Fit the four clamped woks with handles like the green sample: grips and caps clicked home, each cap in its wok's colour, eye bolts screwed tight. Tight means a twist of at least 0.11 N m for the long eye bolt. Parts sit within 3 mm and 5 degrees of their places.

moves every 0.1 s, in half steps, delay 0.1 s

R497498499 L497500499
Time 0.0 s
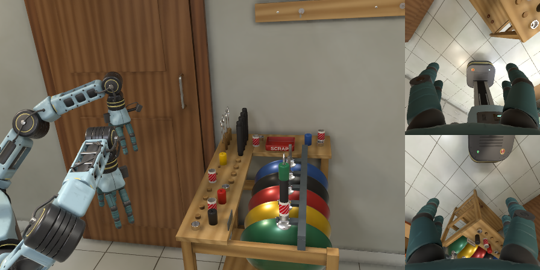C524 R429658484500600500445500583112t519434631i519566631m481566631r481434631e420619410 L419645570500600500555500417112t519566631i519434631m481434631r481566631e348616557

R498496501 L497496499
R498490501e501492502 L497490499e504494499
R498482501e501482502 L497480499e503484501
R497470499e501470502 L496470501e501470502
R497460499e501458502 L496460501e501460502
R497448499e501450502 L496450501e504452499
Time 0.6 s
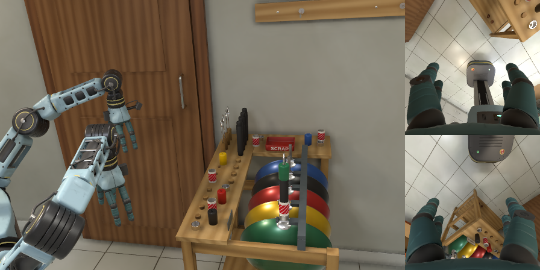C524 R429655484500600500445500583112t519434631i519566631m481566631r481434631e420617410 L419643570500600500555500417112t519566631i519434631m481434631r481566631e349614556

R497438499e501444504 L497438499e507450497
R497432499e500442504 L497432499e509448495
R498434501e500442504 L497434499e509448496
R498438501e500442504 L497440499e506448498
R498442501e501444502 L497444499e504448500
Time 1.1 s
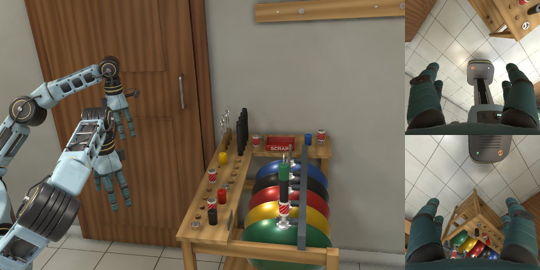C524 R429643484500600500445500583112t519434631i519566631m481566631r481434631e420606410 L419630570500600500555500416112t519566631i519434631m481434631r481566631e349603556

R497444499e501444502 L497444499e504448500
R497444499e501444502 L496442501e504448499
R496446500e501446502 L496444501e502448499
R496444500e501446504 L496444500e504448499
R496444501e501446502 L497446499e503448501
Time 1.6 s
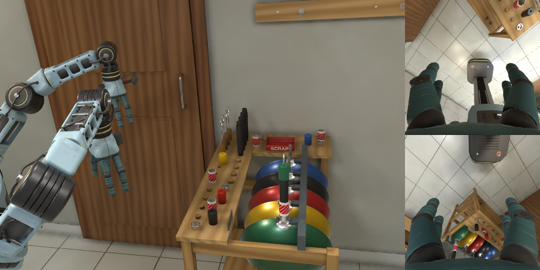C524 R429631484500600500445500583112t519434631i519566631m481566631r481434631e420594410 L419619570500600500555500417112t519566631i519434631m481434631r481566631e350592556

R498446501e503446501 L497446499e503446501
R497444499e503444501 L497444499e503446501
R497442499e501444502 L496442500e502446499
R497444499e501444502 L496444500e502448499
R497446499e501446502 L496446500e503448501
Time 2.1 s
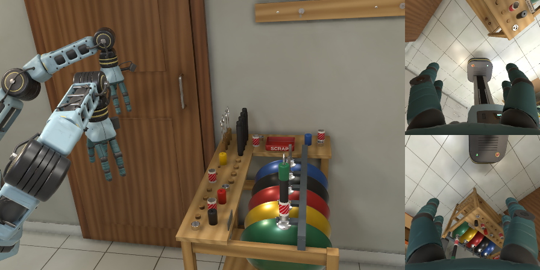C524 R429620484500600500445500583112t519434631i519566631m481566631r481434631e420583410 L419607570500600500555500417112t519566631i519434631m481434631r481566631e349581556

R498446501e501446502 L498446501e504448500
R498444501e501444502 L498446501e504446500
R498440501e501444504 L498442501e504446499
R497442499e501444502 L496442500e502446499
R496442500e501444502 L496442500e504448499
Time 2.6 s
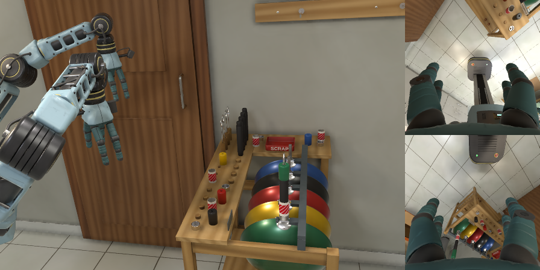C524 R429609484500600500445500583112t519434631i519566631m481566631r481434631e420571410 L420596570500600500555500417112t519566631i519434631m481434631r481566631e349569556

R496446500e501446502 L496446500e503448501
R497444499e501446502 L497446499e504448500
R497444499e501444502 L497444499e504448500
R497444499e501444502 L497444499e503446501
R497448499e503444501 L496446500e501444502
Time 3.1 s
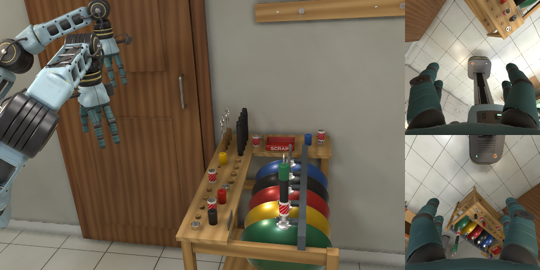C524 R429597484500600500445500583112t519434631i519566631m481566631r481434631e420560410 L420585570500600500555500417112t519566631i519434631m481434631r481566631e349558556

R498454501e503446501 L496454500e495442504
R498464501e503456501 L496464500e497452503
R496474501e503470501 L496476500e499468503
L496486500
hold
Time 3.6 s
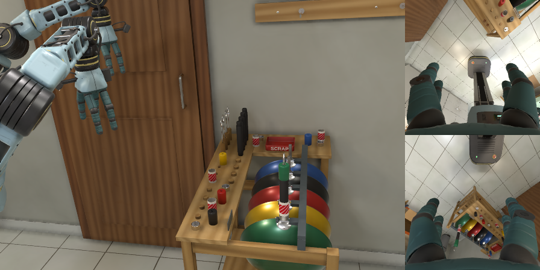C524 R429589484500600500445500583112t519434631i519566631m481566631r481434631e420550410 L419576570500600500555500417112t519566631i519434631m481434631r481566631e348547556

R497496499
hold
hold
R507498485 L492504501500494500500t500488500i500512500m500512500r500488500
R520498467 L487512505500484500500
R541498433e516542453 L476528511500466500500t500489500i500511500m500511500r500489500e469496535
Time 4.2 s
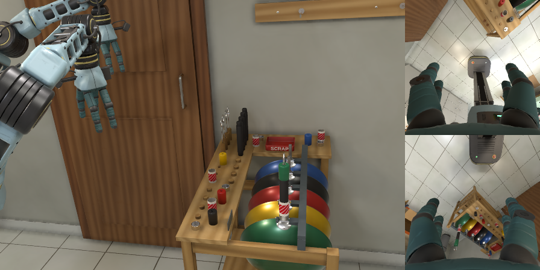C524 R429588483500600500445500583112t519434631i519566631m481566631r481434631e421550409 L419575570500600500556500417110t519563632i519437631m481437631r481563631e348546557

R557498408 L466544517500448500500t500489499i500510499m500510499r500489499e452500554
R560500405 L453560524500426500500t500489500i500511500m500511500r500489500e437506571
R550500417 L442572528500412500500t500489500i500511500m500511500r500489500e430514574
R530498448 L435578533500402500500t500495500i500511500m500511500r500490500e426522575
R512498474 L432582536500398500500t500495500i500504500m500504500r500496500e430530574
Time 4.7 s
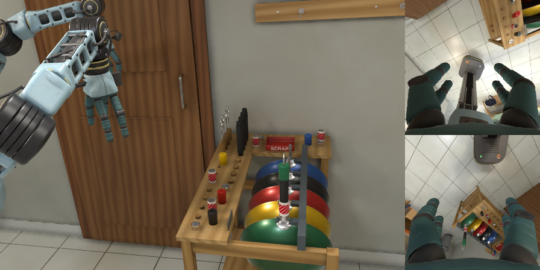C524 R440588468499600501445499583112t519434631i519566631m481566631r481434631e422559398 L413585574500600500583500444073t519544631i519455631m481455631r481545631e338546567

L432584536500396500500i500504500m500504500r500496500e433538570
L434586536500396500500t500490499i500514499m500514499r500486499e435544565
L435584533500396500500t500499500i500502500m500502500r500497500e438552562
L437584532500398500500t500501500i500499500m500499500r500501500e441558559
L435584533500398500500e443560552
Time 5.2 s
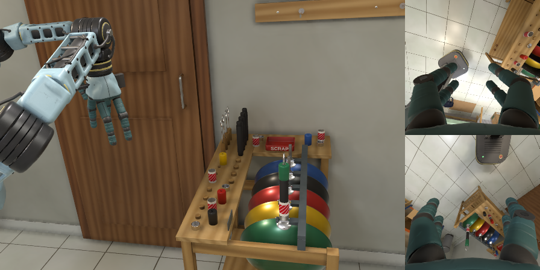C524 R442588465500600500445500583112t519434631i519566631m481566631r481434631e422561396 L400603581500600500599500514052t519535631i519466631m481466631r481534631e323553582

L435584533500396500500e442560545
L435584533501396502500e443566541
L437582532501398502500e444564534
L443576530501408502500e453564528
L450566525500420500500
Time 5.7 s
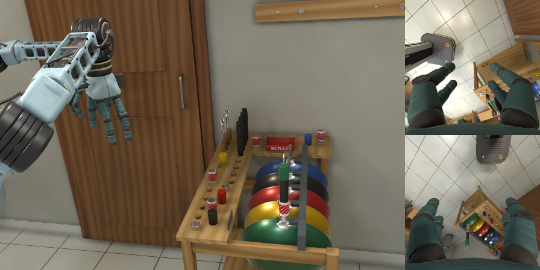C524 R442588465500600500445500583112t519434631i519566631m481566631r481434631e422561396 L387620588500600500564500576059t519538631i519462631m481462631r481538631e310566591

L462548519500440500500
L475530512500460500500
L487516505
L494506500
hold
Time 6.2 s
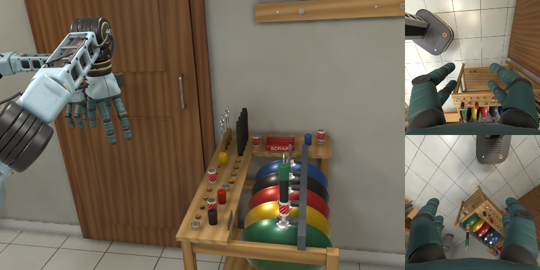C524 R442588465500600500445500583112t519434631i519566631m481566631r481434631e422561396 L380630592500600500528500596059t519538631i519462631m481462631r481538631e303574594

hold
hold
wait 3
R497498497 L497498497500498500500
hold
hold
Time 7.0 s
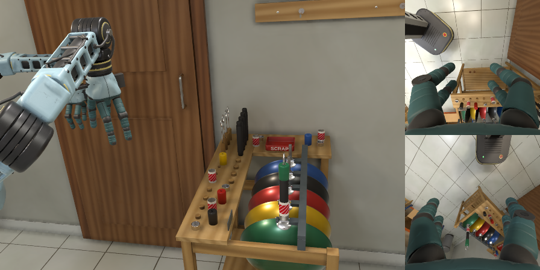C524 R442588465500600500445500583112t519434631i519566631m481566631r481434631e422561396 L380630592500600500527500596059t519538631i519462631m481462631r481538631e303574594

hold
hold
B501501498
B503505492
B507511484
B512516475
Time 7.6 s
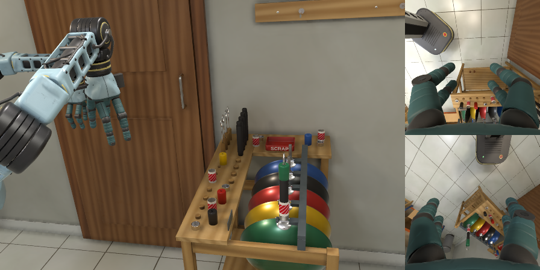C524 R442588464500600500446500584112t519434631i519566631m481566631r481434631e422561396 L381630592500600500528500596059t519538631i519462631m481462631r481538631e304574595

R498498505 B516521466
B519527458
B523532450
B527536444
B530539437
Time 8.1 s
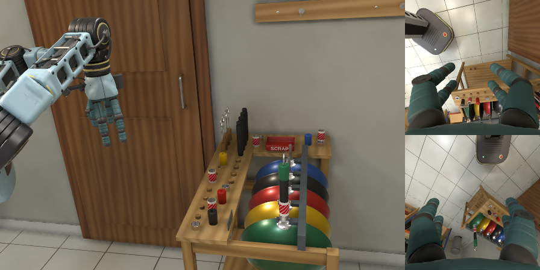C524 R441587464500600500459500591112t519434631i519566631m481566631r481434631e412561399 L400630600500600500542500591059t519538631i519462631m481462631r481538631e322574612

B532542431
B535545426
B537548423
B539550419
B540551417
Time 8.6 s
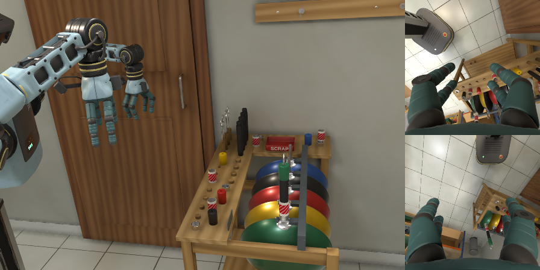C524 R439587464500600500484500599112t519434631i519566631m481566631r481434631e395561408 L436630606500600500564500577059t519538631i519462631m481462631r481538631e362574637

B541551415
L499498498 B541552415
B541552416
B540551417
B539549420
